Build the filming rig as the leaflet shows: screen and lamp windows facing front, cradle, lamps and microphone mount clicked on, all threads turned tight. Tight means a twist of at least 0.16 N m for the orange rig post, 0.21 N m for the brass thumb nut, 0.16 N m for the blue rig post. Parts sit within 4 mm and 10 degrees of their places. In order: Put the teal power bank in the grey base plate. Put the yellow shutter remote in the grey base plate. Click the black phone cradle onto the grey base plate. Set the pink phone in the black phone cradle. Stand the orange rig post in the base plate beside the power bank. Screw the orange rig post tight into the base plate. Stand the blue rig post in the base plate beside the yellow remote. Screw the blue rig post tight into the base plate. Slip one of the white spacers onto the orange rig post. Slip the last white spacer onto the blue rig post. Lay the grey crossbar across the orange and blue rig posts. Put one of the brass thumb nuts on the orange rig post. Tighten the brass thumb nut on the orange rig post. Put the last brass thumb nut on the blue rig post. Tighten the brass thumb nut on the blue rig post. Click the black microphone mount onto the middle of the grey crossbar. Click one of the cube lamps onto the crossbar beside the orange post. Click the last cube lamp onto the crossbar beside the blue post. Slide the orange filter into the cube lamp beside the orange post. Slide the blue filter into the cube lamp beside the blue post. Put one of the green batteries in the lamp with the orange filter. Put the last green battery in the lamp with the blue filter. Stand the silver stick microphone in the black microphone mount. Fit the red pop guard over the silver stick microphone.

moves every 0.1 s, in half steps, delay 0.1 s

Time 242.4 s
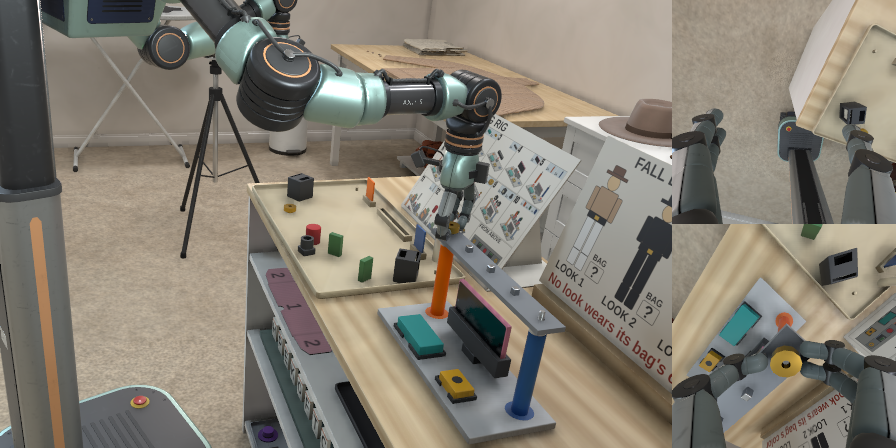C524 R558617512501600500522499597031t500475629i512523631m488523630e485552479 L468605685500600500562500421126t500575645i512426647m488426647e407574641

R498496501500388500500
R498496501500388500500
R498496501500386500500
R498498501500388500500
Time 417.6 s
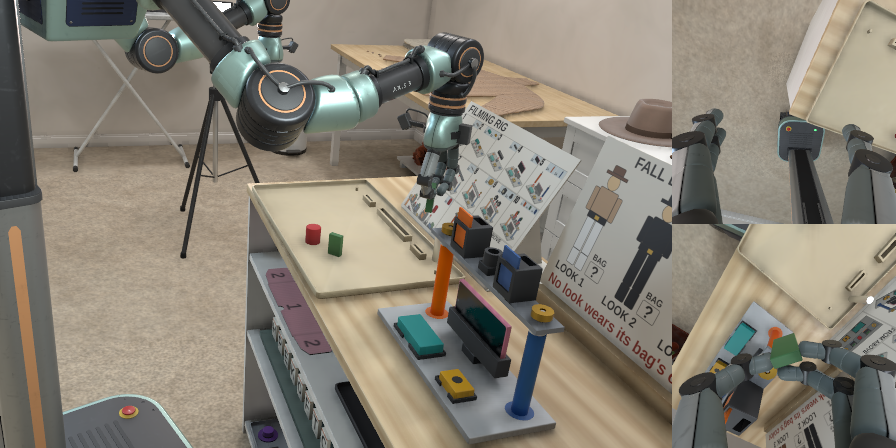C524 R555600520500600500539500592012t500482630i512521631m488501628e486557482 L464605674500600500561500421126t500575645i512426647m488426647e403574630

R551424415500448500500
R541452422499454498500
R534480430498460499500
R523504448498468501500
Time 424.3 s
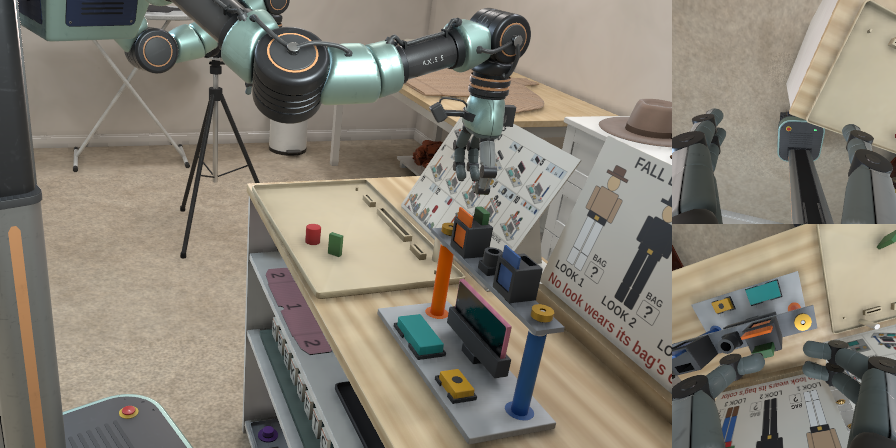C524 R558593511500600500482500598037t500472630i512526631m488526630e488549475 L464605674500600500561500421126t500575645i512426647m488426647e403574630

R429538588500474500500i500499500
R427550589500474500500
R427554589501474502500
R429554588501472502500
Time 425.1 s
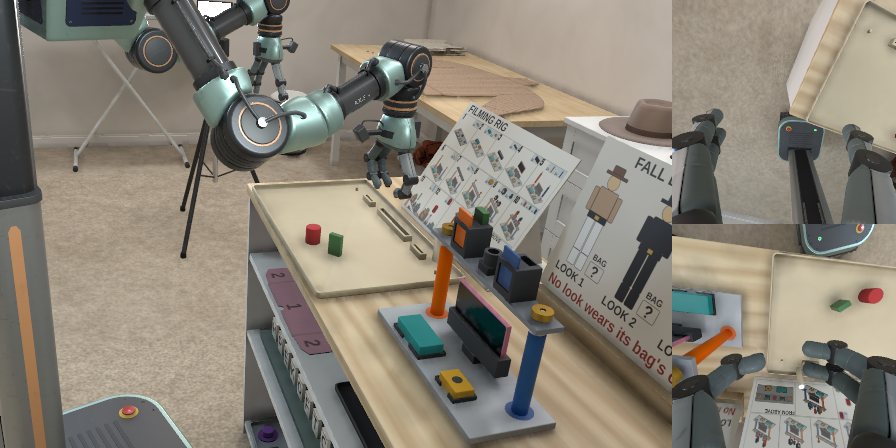C524 R530615547500600500448500585036t500473630i512526631m488526630e471577497 L464605674500600500561500421126t500575645i512426647m488426647e403574630

R433560585500474500500
R437566578500476500500
R449570562500482500500
R460572549500486500500
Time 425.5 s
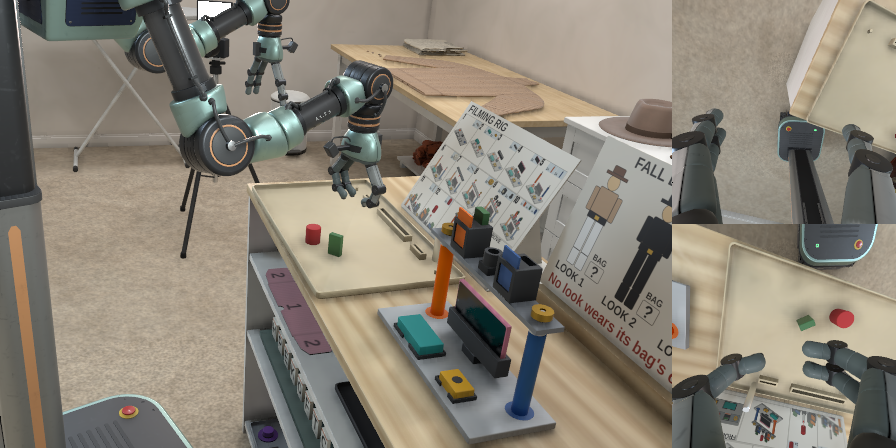C524 R518629563500600500434500575036t500473630i512526631m488526630e456587515 L464605674500600500561500421126t500575645i512426647m488426647e403574630

R470568533500488500500
R483556519
R492540508502498499500
R496524501
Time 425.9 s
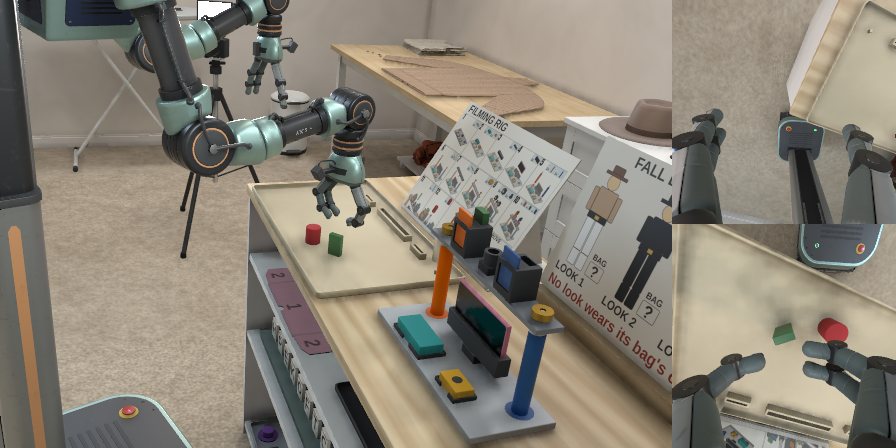C524 R513642569500600500430500571036t500473630i512526631m488526630e450588520 L464605674500600500561500421126t500575645i512426647m488426647e403574630

R498510499
hold
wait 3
R499498498
R501498498
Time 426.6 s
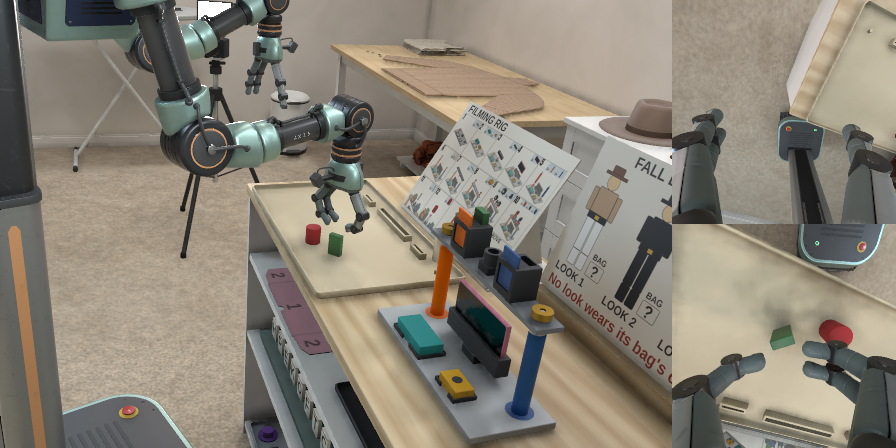C524 R513643569500600500430500571036t500473630i512526631m488526630e450588520 L464605674500600500561500421126t500575645i512426647m488426647e403574630

hold
hold
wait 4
R495514497499498498500
R493530496499496498500
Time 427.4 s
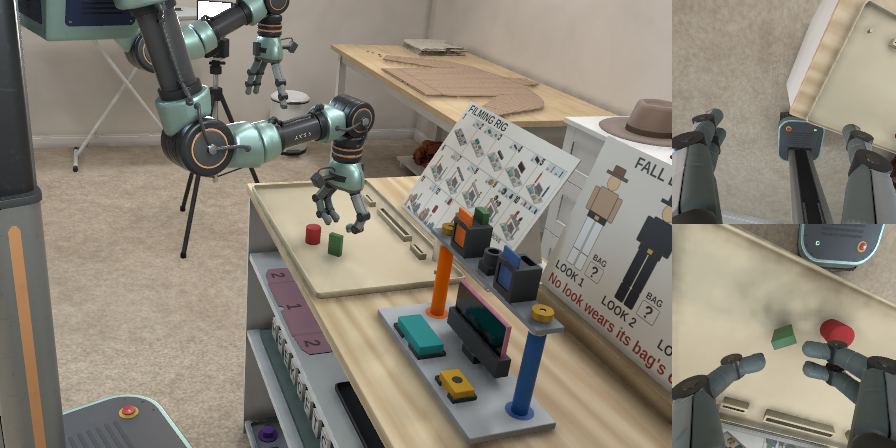C524 R514644568500600500430500571036t500473630i512526631m488526630e450588520 L464605674500600500561500421126t500575645i512426647m488426647e403574630

R493536498
R498530499
R498518499
hold
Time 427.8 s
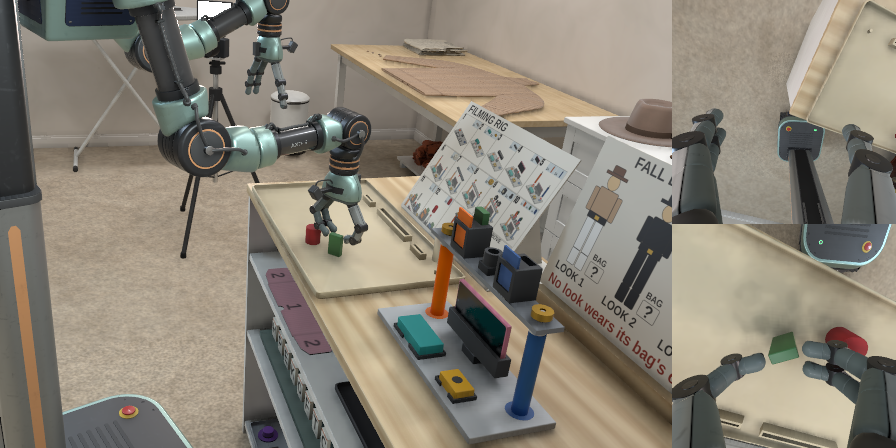C524 R513651568500600500429500570036t500473630i512526631m488526630e449589520 L464605674500600500561500421126t500575645i512426647m488426647e403574630

hold
Rt500504500i500496500m500496500
Ri500495500m500495500
Rt500504500i500495500
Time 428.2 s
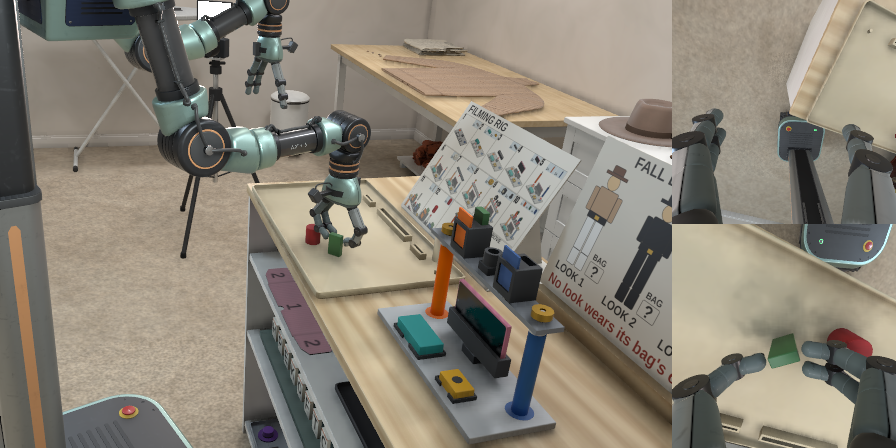C524 R513651568501600500429500570029t500476630i512522631m488523630e449589520 L464605674500600500561500421126t500575645i512426647m488426647e403574630

Rt500503500i500495500m500495500
Ri500495500m500495500
Rt500503500i500495500m500495500
Rt500498500i500501500m500495500
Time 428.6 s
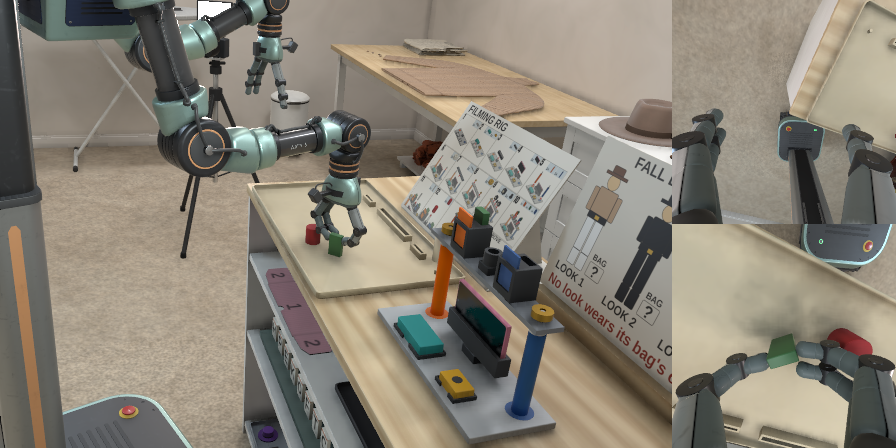C524 R513651568501600500429500570023t500478630i512519631m488518630e449589520 L464605674500600500561500421126t500575645i512426647m488426647e403574630

Rm500495500
Ri500501499m500495500
Rm500495500
Rm500495500
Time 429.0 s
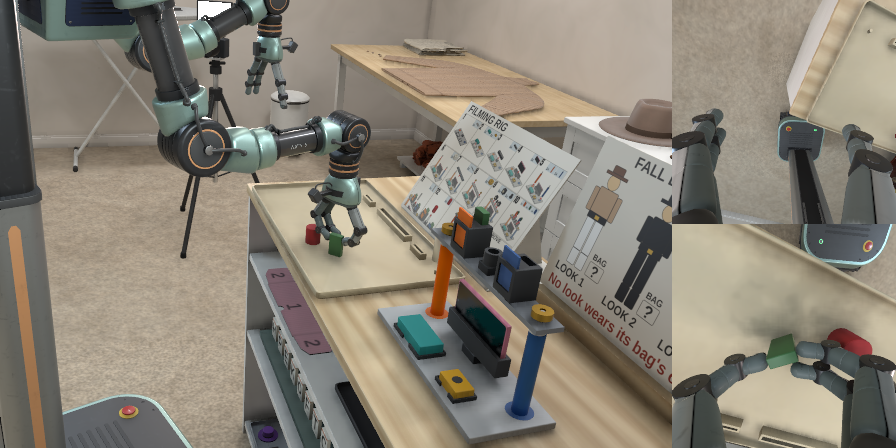C524 R513651568500600500429500570023t500476630i512520630m488512630e449589520 L464605674500600500561500421126t500575645i512426647m488426647e403574630

Rm500495500
Rm500495500
Rm500495500
Rt500504499i500499500m500500499
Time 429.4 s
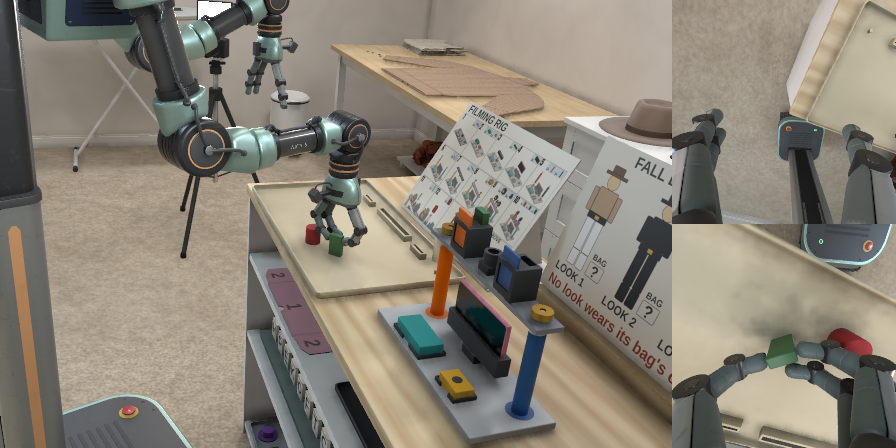C524 R513651568501600500429500570020t500476630i512520630m488507631e449589520 L464605674500600500561500421126t500575645i512426647m488426647e403574630

Rt500507498i500497499m500499499
Rt500508499i500495500m500498500
Rt500503500i500499500m500499501
Rt500503498i500496498m500498499
Rt500506497i500494497m500497498
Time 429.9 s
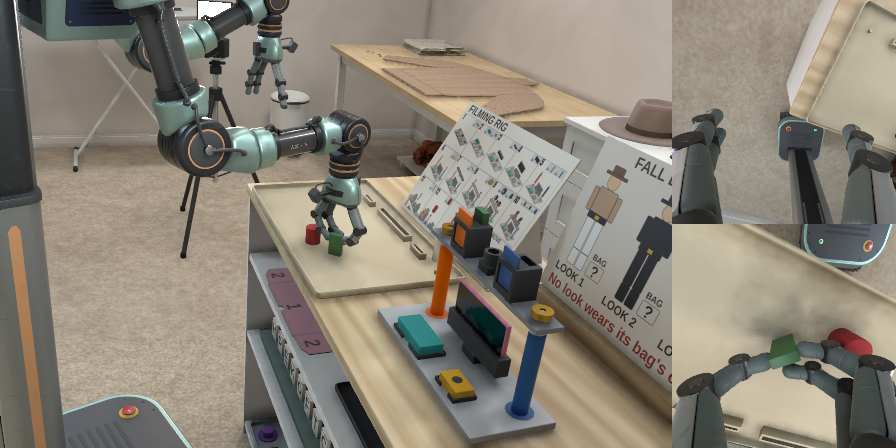C524 R513651568501600500429500570015t500480630i512520631m488505630e449589520 L464605674500600500561500421126t500575645i512426647m488426647e403574630

hold
Rt500507497i500492497m500496498
hold
Rt500507497
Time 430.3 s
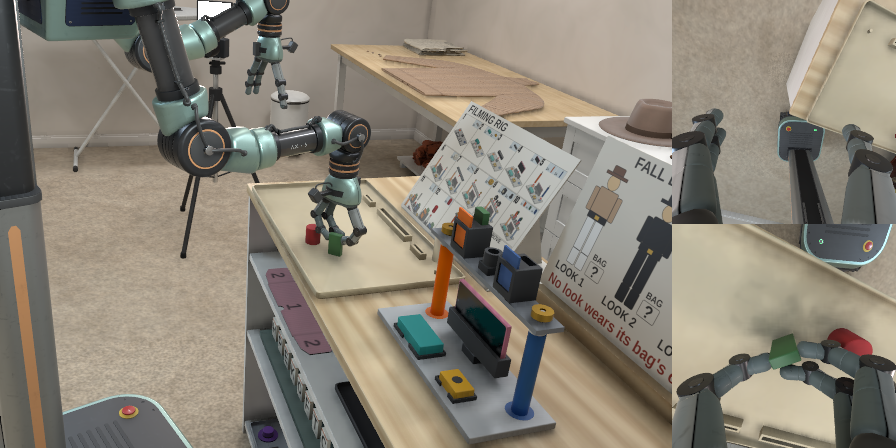C524 R513651568501600500429500570013t500481630i512520631m488502628e449589520 L464605674500600500561500421126t500575645i512426647m488426647e403574630

Rm500499500
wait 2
R498478501
R499450498
R504418491500502500500
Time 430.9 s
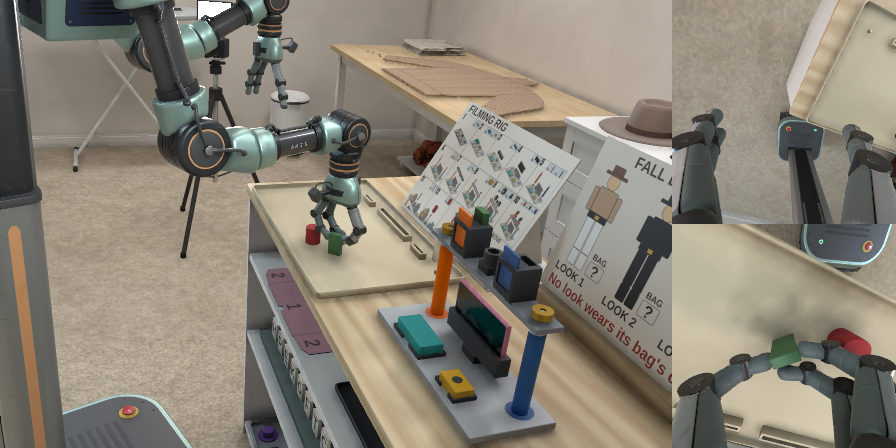C524 R513648568500600500429500570012t500481630i512520631m488500628e449589520 L464605674500600500561500421126t500575645i512426647m488426647e403574630

R509398479501504502500
R521394455500510500500
R531402433498514501500
R538420413499518502500
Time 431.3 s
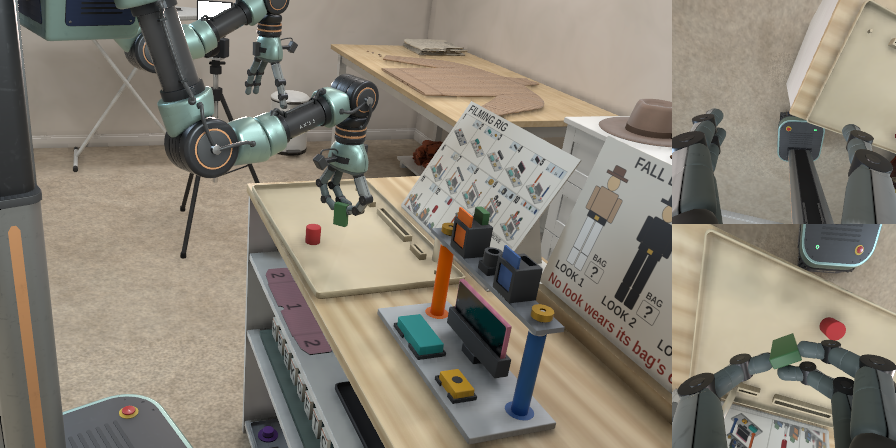C524 R516627561501600500432500574012t500481630i512520631m488500628e457586510 L464605674500600500561500421126t500575645i512426647m488426647e403574630

R545432402501520502500
R548442397500522500500
R550442397500522500500
R549442401500522500500
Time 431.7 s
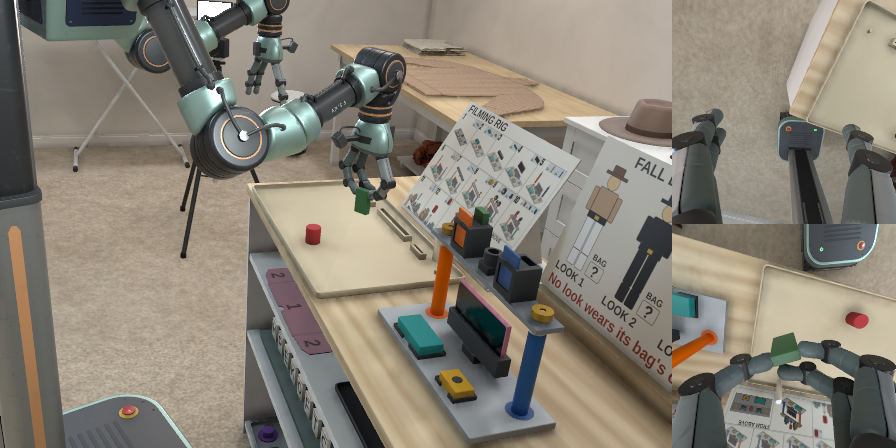C524 R526614540500600500444500583012t500481630i512520631m488500628e472572484 L464605674500600500561500421126t500575645i512426647m488426647e403574630

R554440402500522500500
R556442403500522500500i500490496
R559442407500520500500
R561440408500520500500
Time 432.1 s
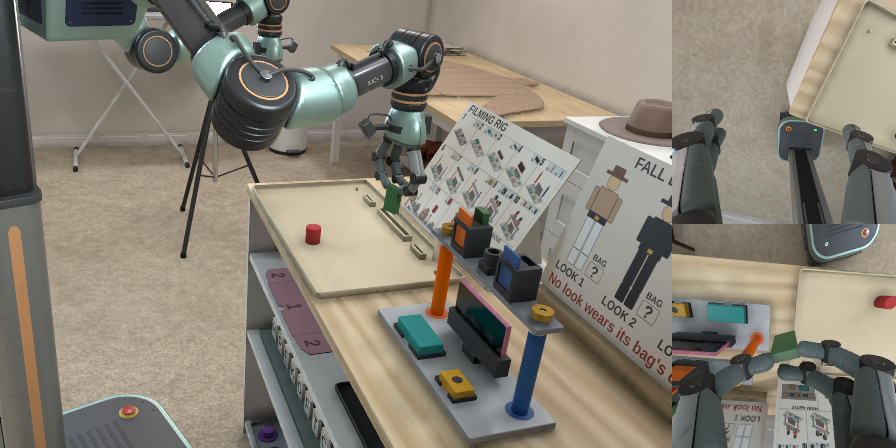C524 R539602519500600500459500591012t500482630i512520631m488500628e481547464 L464605674500600500561500421126t500575645i512426647m488426647e403574630

R562442410500522500500
R564442411500522500500
R569440412499522498500
R570442416499522498500
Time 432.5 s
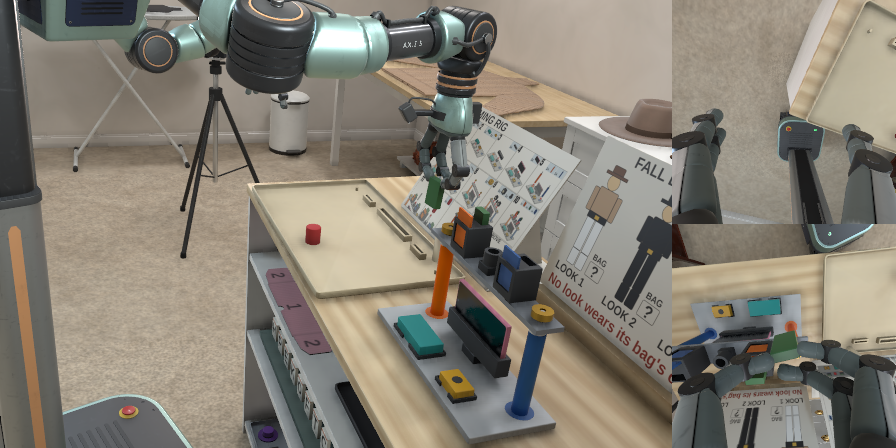C524 R554589500499600500474500597012t500482630i512520631m488500628e485533461 L464605674500600500561500421126t500575645i512426647m488426647e403574630

R571444418498520499500
R564448426498518501500
R557454436498518501500
R544464450498514499500
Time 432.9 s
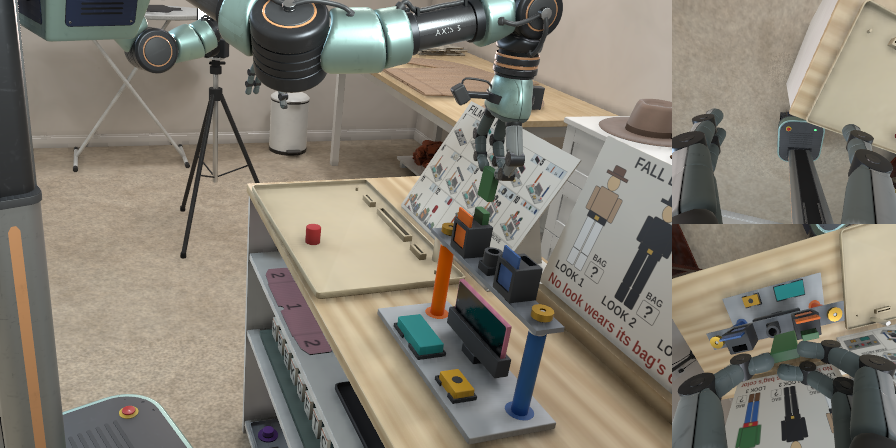C524 R569578483499600501489499599012t500482630i512520631m488500628e493535472 L464605674500600500561500421126t500575645i512426647m488426647e403574630

R530472465498510499500
R514482482
R501492496
hold
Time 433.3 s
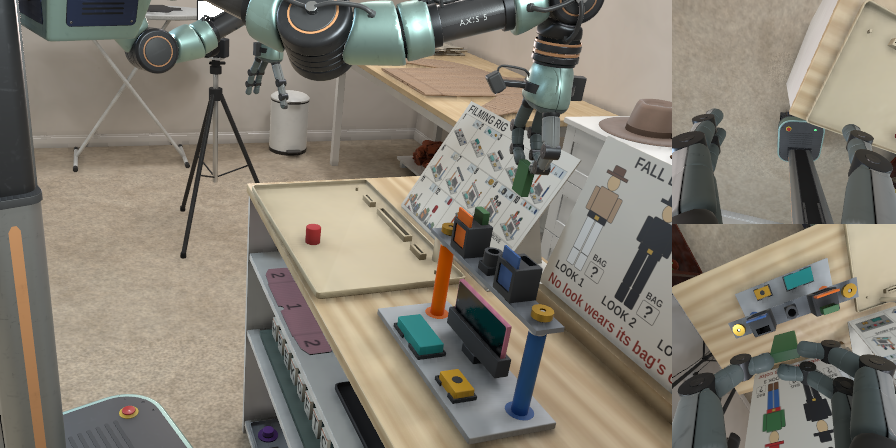C524 R575574476499600501495499600012t500482630i512520631m488500628e498533478 L464605674500600500561500421126t500575645i512426647m488426647e403574630

hold
hold
hold
hold
R492498502
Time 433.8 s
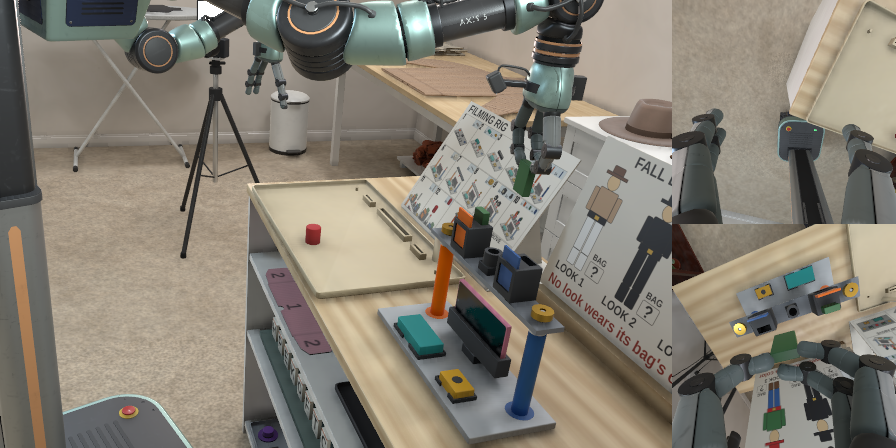C524 R576574476500600500495500600012t500482630i512520631m488500628e498533478 L464605674500600500561500421126t500575645i512426647m488426647e403574630

hold
hold
hold
B499497500
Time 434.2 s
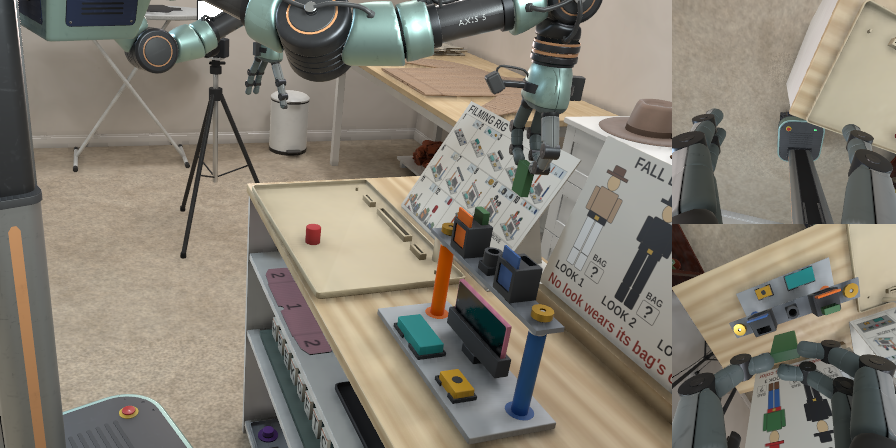C524 R575574476500600500495500600012t500482630i512520631m488500628e497534477 L464605674500600500561500421126t500575645i512426647m488426647e403574630

Rt500505498i500490495 B496486500
B493475500
B492470501
B494478500
